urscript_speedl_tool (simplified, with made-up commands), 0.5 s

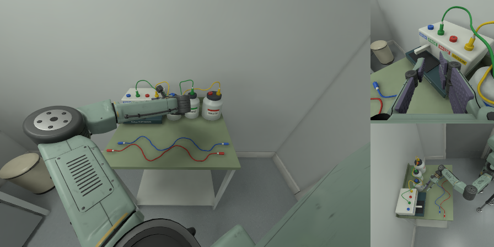R -181 363 582, -69 37 62, 67 -1 75, 26. Base. Head -30 41. Camera 556, 0 66 75, 100 0 0

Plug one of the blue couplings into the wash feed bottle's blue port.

speedl(in_tool([-0.104, 0.066, -0.200, 0.55, -0.60, -0.33]), a=5)
rq_move(199)
set_base([0.000, 0.000, 0.000])
set_head([0.00, 0.00])
